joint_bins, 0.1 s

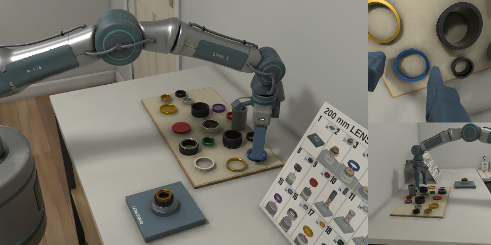R joints 14 67 44 6 67 19, 776 -167 43, 5 9 -99, 58 81 10, 65. Torso joints 163. Base. Camera 172 -1038 757, 33 78 -53, 92 -40 0

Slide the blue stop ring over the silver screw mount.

128 128 128 128 127 128 183 128 128 128 128
